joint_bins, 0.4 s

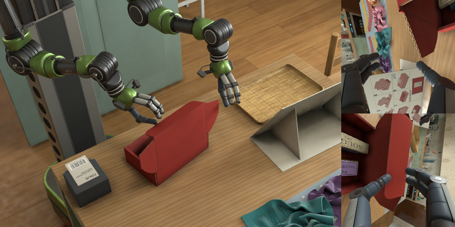R joints -18 1 105 3 -85 -6, 585 -29 238, 80 37 -47, 42 20 89, 30, tips 0 -24 143, 12 24 145, -12 23 145. L joints 4 22 80 3 -98 -28, 690 208 217, 65 -30 -70, -63 29 -72, 80, tips 0 49 145, 12 -48 146, -12 -48 146. Torso joints 792. Base. Camera 1490 -700 1293, -57 46 -68, 68 73 -7

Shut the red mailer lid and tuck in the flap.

165 123 141 137 98 93 108 128 112 133 128 142 131 128 142 131 128 128 128 128 128 128 162 128 128 128 128 128 128 128 128 128 128 128 128 128
